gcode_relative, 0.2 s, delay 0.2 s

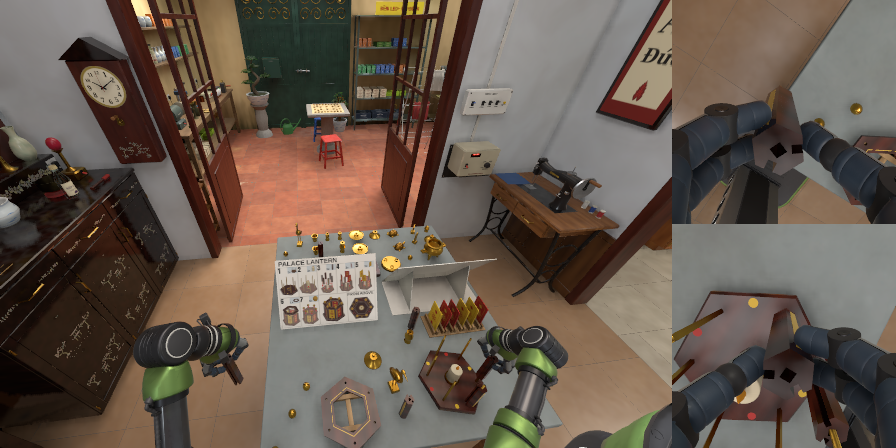R 455 -551 986, 4 -14 -99, -90 -43 2, 17, tips 0 -17 145, 12 15 146, -12 19 146. L 461 229 1157, 15 9 -98, 50 -87 0, 17, tips 0 16 146, 12 -16 146, -12 -20 146. Base. Head -6 38. Camera 119 -11 1841, 78 -9 -61, -11 -99 0

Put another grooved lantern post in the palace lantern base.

T1 G91 G1 X-0.1 Y-0.1 Z-12.4 A0.1 B0.2 C0.0 S2.0
T2 G91 G1 X0.0 Y0.0 Z0.0 A0.0 B0.0 C0.0 S2.3
